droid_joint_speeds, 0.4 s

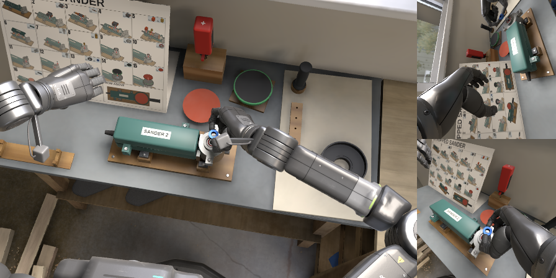R joints 89 47 -88 116 67 -47 70, 468 -40 131, -14 48 -87, 96 28 0, 9, tips 17 29 106, 18 62 107, 6 44 65, -10 42 57, -21 42 52. L joints 136 68 -122 120 85 -46 -14, 485 259 223, 44 25 -86, -49 87 0, 63, tips 15 -8 124, 21 -86 126, 4 -86 126, -12 -86 121, -28 -88 109. Torso joints 257. Base. Camera 72 -94 1143, 36 5 -93, 16 -99 0

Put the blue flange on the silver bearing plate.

[-0.04, -0.02, -0.01, -0.01, -0.03, 0.04, -0.03, 0.94, 0.000, 0.000, 0.000, 0.000, 0.000, 0.000, 0.000, 0.000, 0.000, 0.000, 0.000, 0.000, 0.000, 0.000, 0.000, 0.00, 0.00, 0.00, 0.00, 0.00, 0.00, 0.00, 0.34, 0.000, 0.000, 0.000, 0.000, 0.000, 0.000, 0.000, 0.000, 0.000, 0.000, 0.000, 0.000, 0.000, 0.000, 0.000, 0.000, 0.000, 0.000, 0.000]
